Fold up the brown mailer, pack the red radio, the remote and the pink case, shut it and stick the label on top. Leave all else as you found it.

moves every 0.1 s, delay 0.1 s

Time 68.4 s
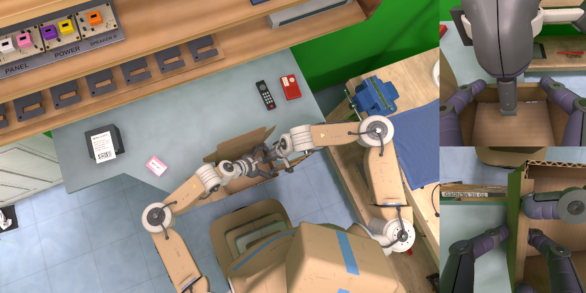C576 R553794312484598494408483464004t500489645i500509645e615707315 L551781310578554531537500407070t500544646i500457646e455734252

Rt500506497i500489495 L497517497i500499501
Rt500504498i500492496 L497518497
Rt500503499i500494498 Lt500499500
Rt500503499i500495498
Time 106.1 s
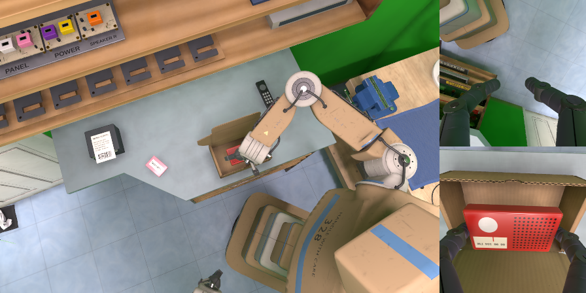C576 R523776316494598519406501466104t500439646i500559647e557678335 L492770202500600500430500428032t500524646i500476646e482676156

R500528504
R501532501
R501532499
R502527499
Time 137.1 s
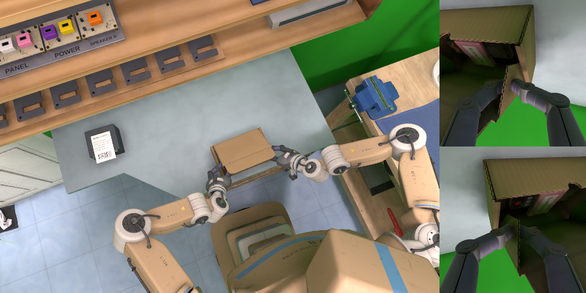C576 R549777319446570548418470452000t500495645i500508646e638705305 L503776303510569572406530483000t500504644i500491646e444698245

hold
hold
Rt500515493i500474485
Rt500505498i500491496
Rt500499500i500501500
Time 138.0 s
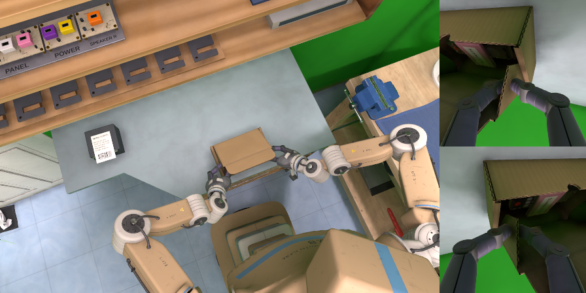C576 R549777319446569547418469452004t500490645i500511647e638706305 L503776303510569572406531484000t500504644i500491646e444698244

Rt500490500i500505500
R500499498t500494500
R503498492
R506497485t500502501
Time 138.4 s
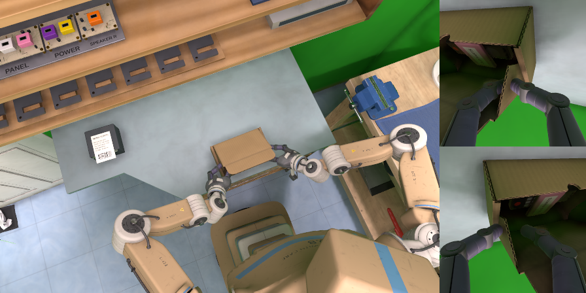C576 R549777319446569547418469452024t500478645i500518647e638706305 L503776303510569572406531484000t500504644i500491646e444698244

R507497481t500504501e503502499
R508498482e504501499
R514499493t500503500e513498498
R521498504e521495496
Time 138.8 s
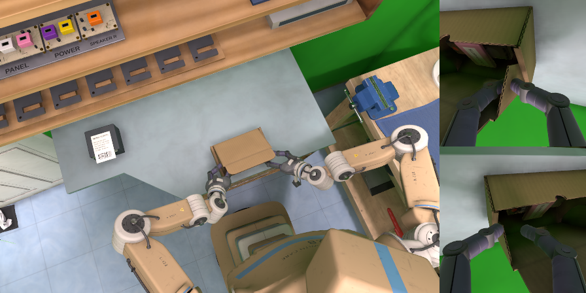C576 R551777312446569547418469451021t500480646i500518647e640706305 L503776303510569572406531484000t500504644i500491646e444698244

R529496509e531491494 Lt500484492i500532479
R532493512t500494500i500506500e534487492
R522487510t500482500i500518500e523485495
R509480508501498499500t500471500i500528500e511482500
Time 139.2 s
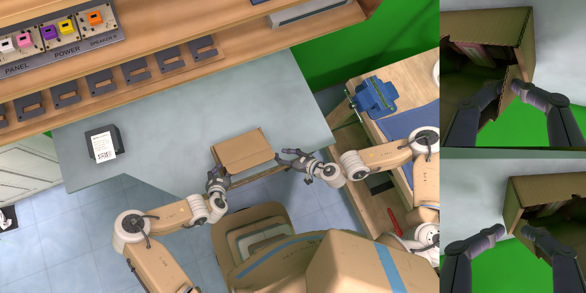C576 R563775316446569547418469452022t500481646i500519647e653703302 L503776303510569572406531484000t500504644i500491646e444698244

R503472509505488494500t500465500i500536500e504470503
R502465510509477489500e505458504
R500463510512469486500e504459500
R496463508514464485500t500496499e501461500
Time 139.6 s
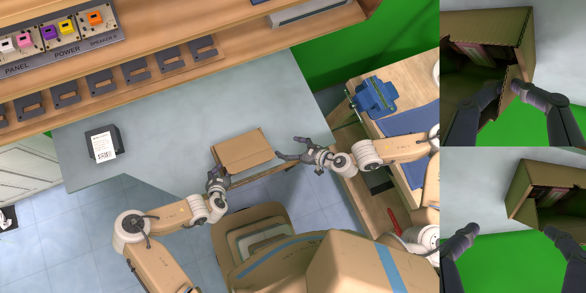C576 R566764320443570543426480436093t500444647i500554648e657690302 L503776303510569572406531484000t500504644i500491646e444699244

R487465503515461485500e493468502
R478469498516460487500e483472505 Li500533478
R472478493516461490500
R467484489517460492500
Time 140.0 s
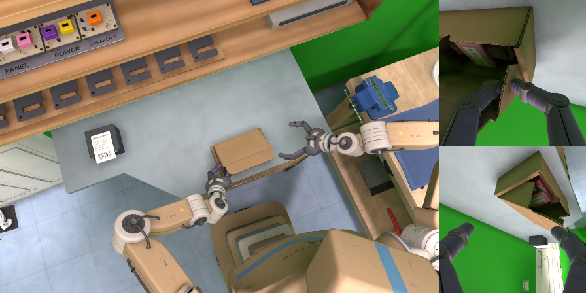C576 R561750322439575525473510404103t500440646i500559647e655676303 L503776303510569572406531484000t500504644i500491646e444699244

R465489486517459494500
R465492485517459496500
R466493485517460498500e466490505
R466494485517460500500
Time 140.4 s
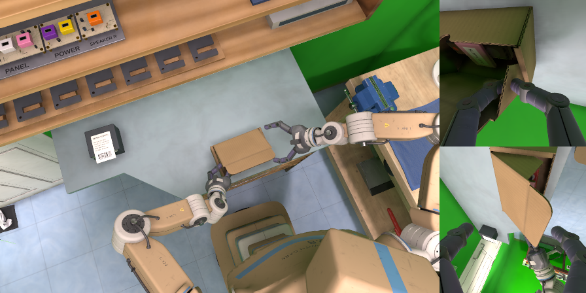C576 R546745316437577506535535413103t500440646i500559647e642670306 L503776303510569572406531484000t500504644i500491646e444699244

R465495486518459502500
R466496487516462504500
R470498489512472504500
R475502491507484503500
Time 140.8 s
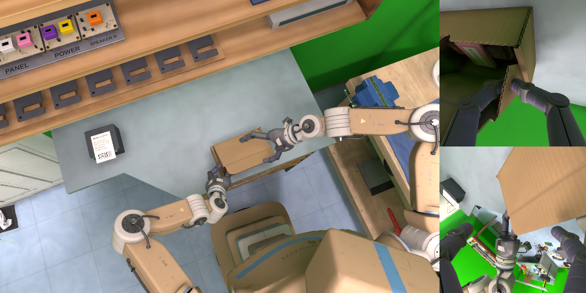C576 R530743310438577487574553459103t500440646i500559647e625668307 L503776303510569572406531484000t500504644i500491646e444699244

R481506495503493502500
R488508500
R495505501 L500502500t500485492i500534477
hold
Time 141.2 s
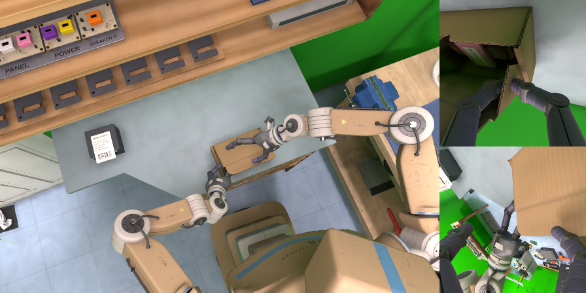C576 R521746308438576482578557474103t500440646i500559647e616670307 L503776303510569572406531484000t500504644i500491646e444699244

hold
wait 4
R502499499
hold
hold
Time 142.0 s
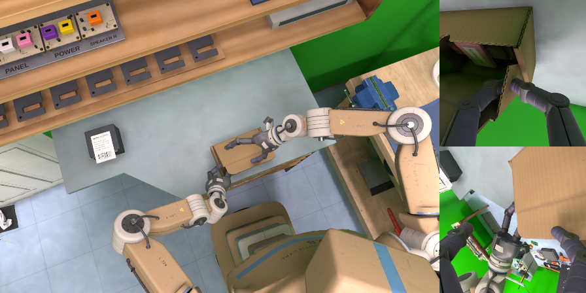C576 R521746308438576482578557474103t500440646i500559647e616671307 L503777303510569572406531484000t500504644i500491646e444699244

hold
L501499499500500500500
hold
Lt500485493i500534476
hold
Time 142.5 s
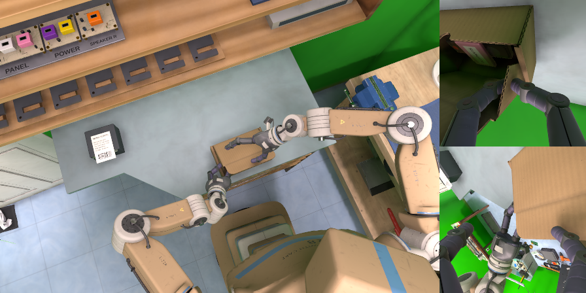C576 R521746308438576482578557474103t500440646i500559647e616671307 L503776303510568572406531484000t500504644i500491646e444699244

R501498499 L501499499500500500500
hold
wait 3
R500501498501499501500 Lt500492497i500519490
R500502498 L501500498t500499500i500501500
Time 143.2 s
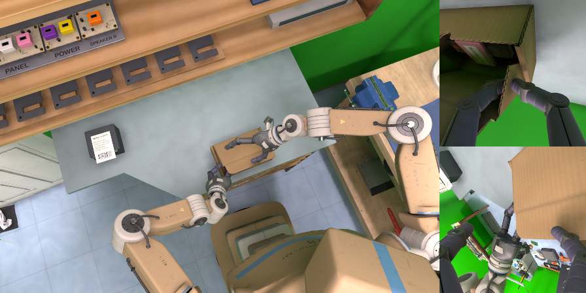C576 R521746308438576482578557474103t500440646i500559647e616671307 L503776303510568573406531484000t500505645i500491646e444699244

R501501498 L503501492499501500500t500502500i500498500
R501500499 L505503485498501500500t500504500i500496500
L507501481t500511500i500492499
L506498481t500512500i500492499
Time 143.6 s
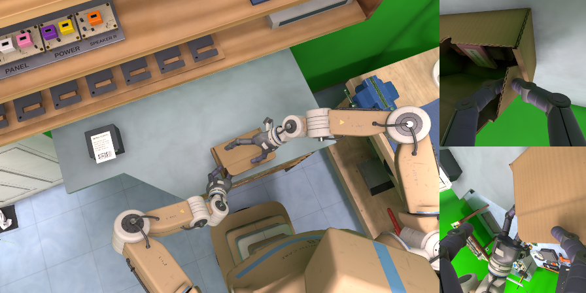C576 R521747308437576482577558475103t500440646i500559647e616671307 L504777300511569571406531484003t500507645i500488647e443700244

L495498484t500508501i500495500
L482498488e480503477
L473496489i500500501e472506464
R501500498 L468495489t500507500i500494500
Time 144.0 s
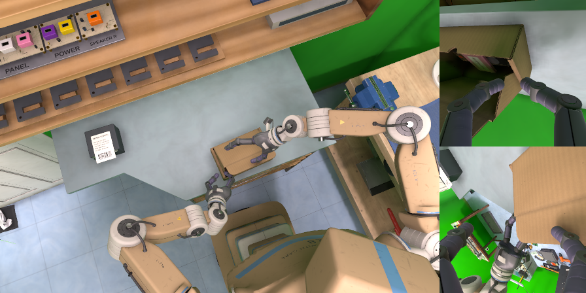C576 R521747308437576482577558475103t500440646i500559647e616671307 L502776294510570571406531484021t500518646i500480647e439701239

R502504494 L473495501t500511500i500490499
R504510490 L481497516t500510500i500490499
R506515489 L485498525i500492499
R507517490i500504499 L485497527
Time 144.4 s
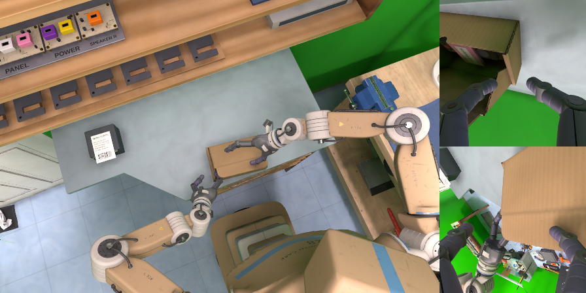C576 R521749306437576483577558475100t500440646i500556647e617673308 L490775294511569571406531484041t500528646i500470647e431699229

R506519489i500506499 L484496527i500500499
R506523488i500512498 L484496526501501501500i500505499e503490508
R505522489i500515498 L485496526501510508500i500505499
R504519492i500511498 L485497526501520516500i500504500
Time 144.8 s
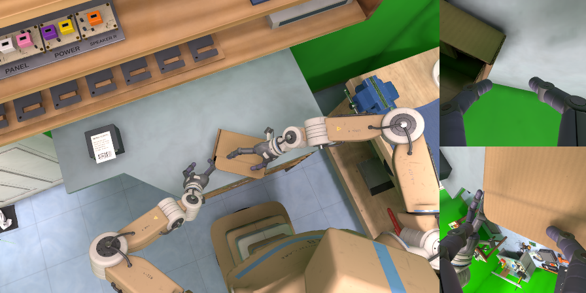C576 R523758302438576482578558475099t500440646i500555647e617678308 L483775307511569572406530485047t500529646i500466646e432696231

R504518494 L486497527502529523500
R503516495 L489497528504534527500i500502501e508492513
R503514496 L494498528505536528500e513495518
R503512497 L501498528506537528500e516499520
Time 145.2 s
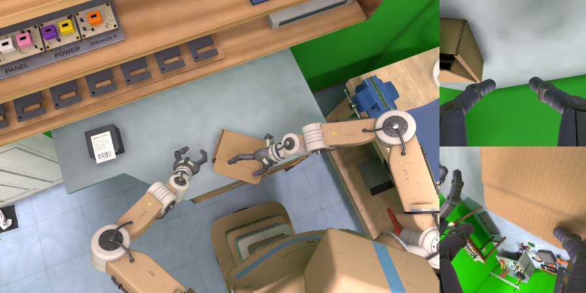C576 R524766299437576482577558475106t500440646i500562646e617684309 L477774319517571568404498526043t500529646i500470646e435691236

R502507498i500503500 L511499526508538528500i500501500e519501521
Ri500502500 L519501522509539528500e522504523
L525502516509538527500e522506521
Ri500501500 L529502511510538526500e522503519
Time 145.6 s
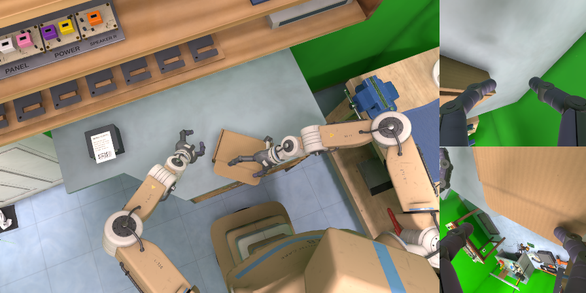C576 R524770299437576482578558475106t500440646i500563646e616686309 L480775331525573564443458571042t500529646i500471647e442690244

Ri500501500 L530501508512539526500e521504517
Ri500499500 L531501506513539525500e521502515
L531502505513539524500e522504515
Ri500498500 L530502505514539523500e522504513
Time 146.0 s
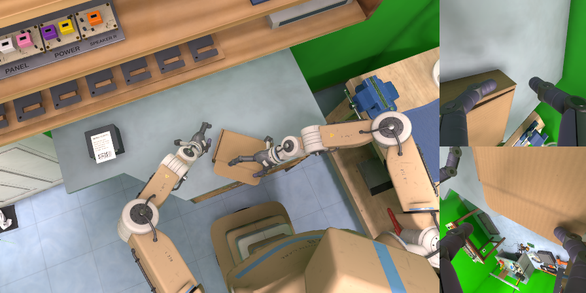C576 R524770298437576482577558475107t500440646i500563646e616686309 L493776335533574558510436576042t500529646i500471647e451691252

Ri500498500 L531503504515539523500e523507513
L531503503516539522500e523508512
Ri500498500 L531505501517539521500e523510511
L530507499517538520500e522510508
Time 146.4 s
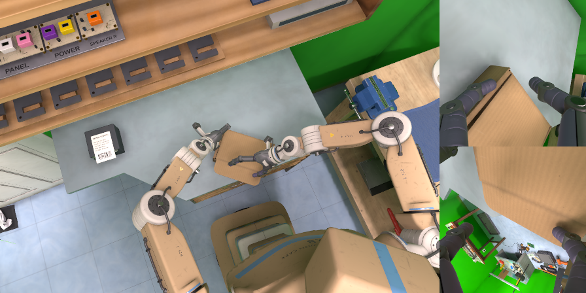C576 R524770299437576482577558475104t500440646i500560646e616686309 L507778338540575553569437536042t500529646i500471646e460693257

L527509496515532516500e519512506
Ri500500501 L522510493511523511500e514512504
L514509492506512506500
L509507491
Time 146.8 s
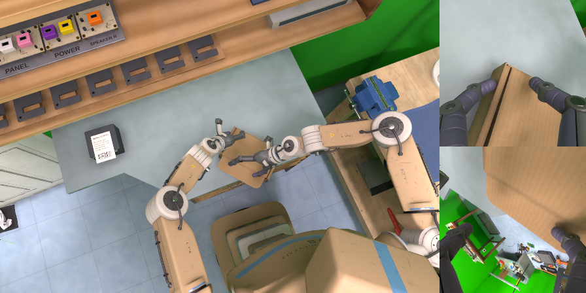C576 R525770299437576482577558475103t500440646i500559646e616686309 L518782337546575548588455486043t500529646i500470646e467697260

L505504493
Li500502500
hold
hold
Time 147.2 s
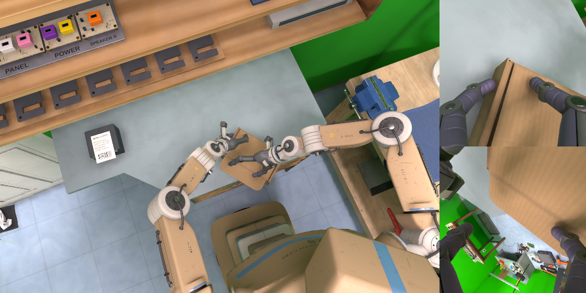C576 R524770299437576482577558475103t500440646i500559647e616686309 L520784335547574548588456482044t500530646i500470647e468698260

Li500502500
hold
R499499499 Li500503500
Ri500500499 Lt500499500
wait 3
R502493499500501500500 Lt500498500
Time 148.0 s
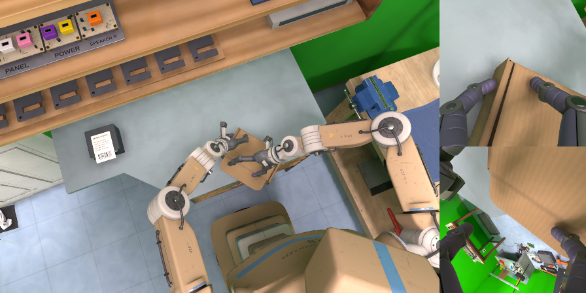C576 R524770299437576482577558475103t500440646i500559646e616686309 L520784335547574548588456482043t500530646i500471647e468698260

R505487500500502500500 Li500503500
R512485502500508499500
R518487503500514497500
R522492504500516497500 Lt500497500
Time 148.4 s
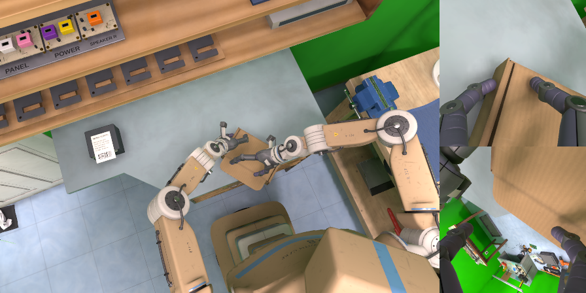C576 R526766299437576486576558470103t500440646i500559646e619683309 L520784335547574548588456482043t500531646i500471647e468698260

R523496505500517497500e514491500
R523498506500517498500e514494500
R523498506501517499500
R523498506501517499500
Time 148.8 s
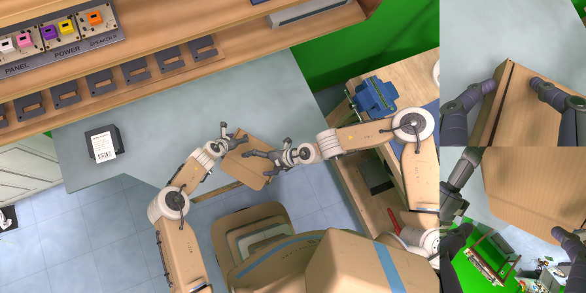C576 R536764302438579502568555452103t500440646i500559646e627680309 L520784335547574548588456482043t500530647i500471647e467698260

R523499505500517499500 Lt500497499i500503499
R523499505500517500500
R523499505501517501500
R523498505501517501500
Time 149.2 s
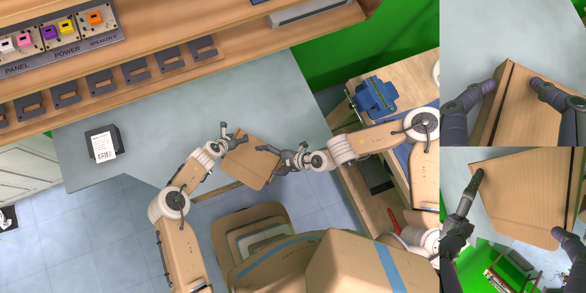C576 R547764306441579518554555436103t500440646i500559646e634680309 L521784335547574548588456482043t500530646i500471647e468698260

R523499505501517501500
R522501506502516502500e507502499
R521504506502515502500 Lt500496499
R518509507501509502500 Li500504499
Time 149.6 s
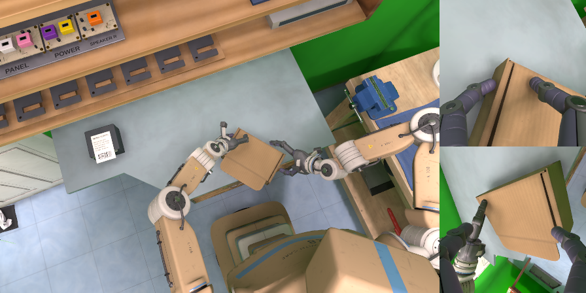C576 R557764309446577534534557425103t500440646i500559646e638681308 L521784335547574548588456482043t500530646i500470647e468698260

R514514507500503501500
R510519507
R506521506 Li500504500
R503518506e511522495 Lt500497500
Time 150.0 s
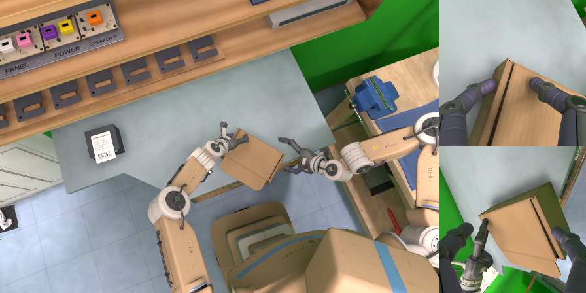C576 R563771313448576539527558423103t500440646i500559646e646688307 L521784335547574548588456482043t500530646i500470646e468698260

R500515505e506519496 Li500505500
R497511504e498511499
R494507504e494506501 Lt500496500
R494502504e493503501
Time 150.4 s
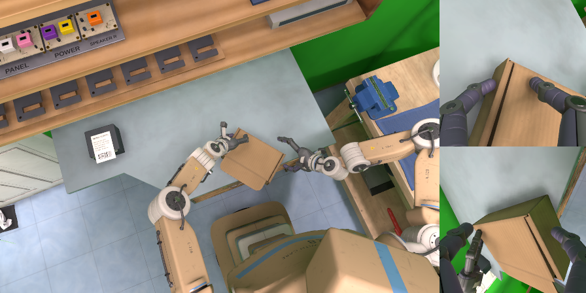C576 R564778316448576539527558423103t500440646i500559646e648695305 L521784335547574548588456482043t500530646i500471647e468698260

R494499502e494500502
R495499501e495500502 Li500505499
R496499501e493500501
R497498501i500500501e497500501 Lt500496499
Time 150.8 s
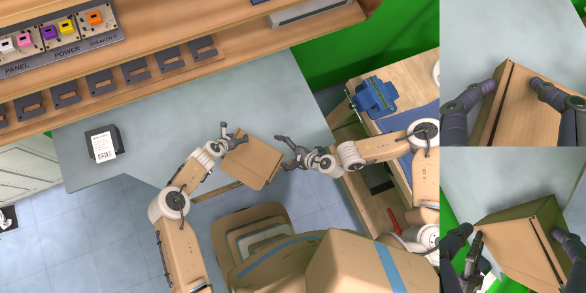C576 R561779318448576539527558423104t500440646i500560646e646696306 L521784335547574548588456482043t500530646i500471647e468698260

Ri500499501
hold
Ri500497501
R498499499
R496499500i500496501
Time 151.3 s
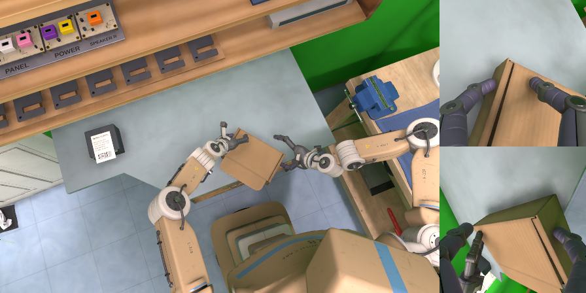C576 R561779318448576539527558423105t500440646i500562646e645695306 L521784335547574548588456482043t500530646i500471647e468698260

R495498502
R494498504501498500500i500495502 L497501497499497500500i500506498
R493498506501495500500 L494501496499494500500
R492498510501493501500i500492502 L491501494500491500500
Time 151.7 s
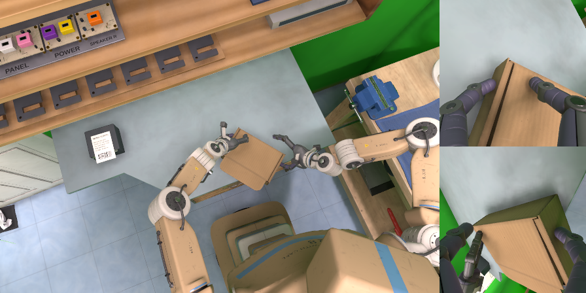C576 R560779319448577537529557424107t500440646i500563645e644695306 L520784335546574549588456483042t500529646i500470647e467698260

R491499513501491502500i500491502 L489501492500489500500
R490499514501488501500 L488501491499487501500
R489499515501487501500i500490502 L487501491499486501500
R488498515501487501500i500489503 L487501490499486500500i500507499
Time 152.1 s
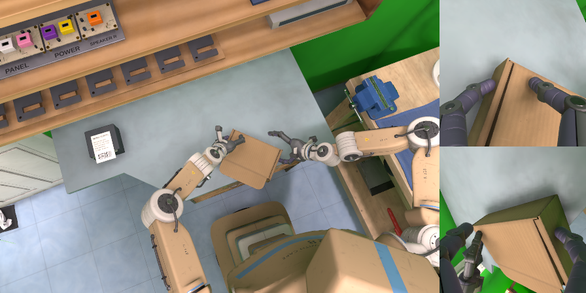C576 R557779323443577529541557428107t500440646i500563646e644693307 L515784333538574555590456497043t500529646i500470646e463697258

R487498514502487501500i500489503 L488501490499486500500t500498500
R486498513502487502500i500488503 L489501489499486500500i500508499
R486498513501487502500 L490501488499486500500
R486498513501487502500i500487502 L491501489499487500500
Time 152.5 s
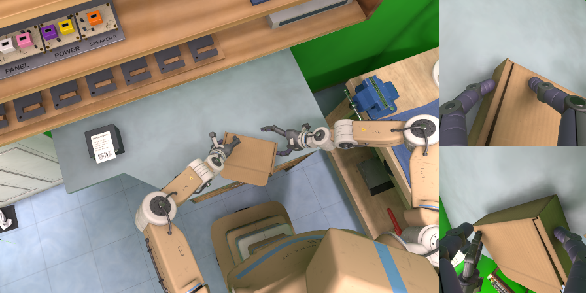C576 R552779329438577516554557438106t500440646i500562646e641692308 L509784330526574562589456516043t500529646i500470647e459697256

R485499513501487502500 L491501489499486500500i500509499
R483499512501487501500i500486502 L492501489499486500500t500499500
R483498511501487501500 L493501489499487500500
R482498511501487502500 L493501488499486500500i500509498
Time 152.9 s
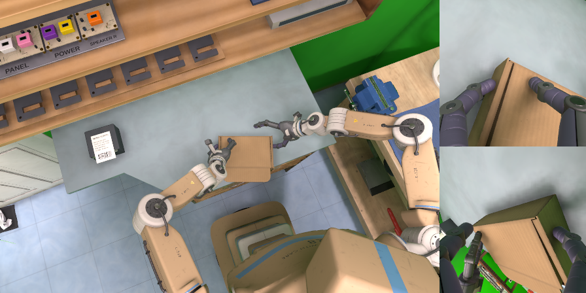C576 R547779334436577503566556450105t500440646i500561646e633692309 L505784327513574566583456533042t500529646i500470647e457698255

R482498510501487502500i500486502 L494501488499486500500
R482498508501488502500 L496501489499487500500
R483498507501489502500i500486502 L497501490499489500500
R485498504501491502500 L498500492499491500500
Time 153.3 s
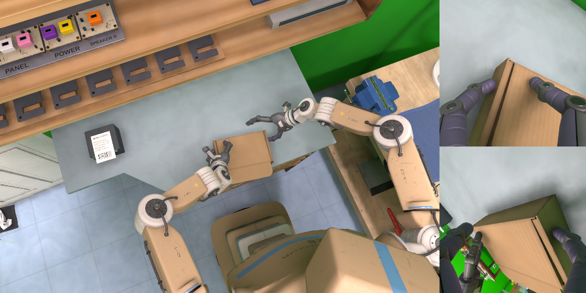C576 R541779339437577490574557464105t500440646i500561646e620694308 L501784323499574567575456550042t500530646i500471647e458700254

R488498502501494502500i500485502 L499500494499493500500
L501500496500496500500
R495498498500499502500i500485502
Ri500485502 Lt500498499
